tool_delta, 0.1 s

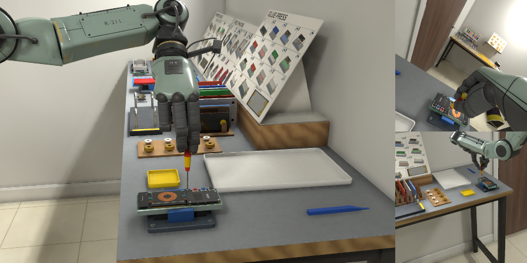R -21 287 707, 4 99 -12, 8 -12 -99, 1, tips 21 44 149, 31 66 151, 8 63 149, -14 50 71. Base. Camera 425, 0 35 94, 100 0 0

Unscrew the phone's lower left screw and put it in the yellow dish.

R500500502500500500499t501507498i498494498m500500500r500500500 B500500500
